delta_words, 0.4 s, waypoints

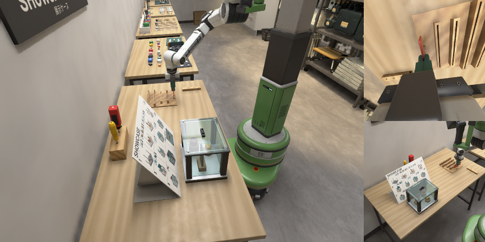R -88 688 1294, 0 100 0, -99 0 -10, 3. Base. Camera 768, -2 60 80, 100 4 0

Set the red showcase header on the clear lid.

R left 6 up 77 near 34 tipaway 0 close 3 B500500500
